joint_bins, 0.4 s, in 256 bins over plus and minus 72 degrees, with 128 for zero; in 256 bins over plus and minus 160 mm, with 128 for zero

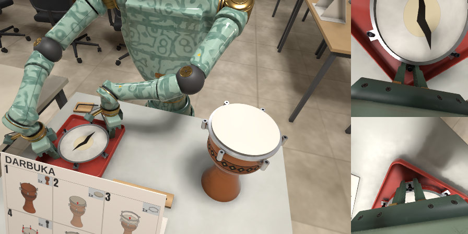R joints 59 34 -59 61 97 -99 -85, 547 -299 18, -9 11 -99, -71 -70 -1, 20. L joints 74 -12 -107 70 86 -78 67, 398 -144 17, 10 -10 -99, -72 -70 0, 20. Torso joints 295. Base. Camera 896 220 732, -68 -13 -72, -25 97 5

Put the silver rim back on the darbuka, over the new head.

131 133 128 139 135 119 140 0 135 132 131 140 134 121 133 0 128 128 128 128
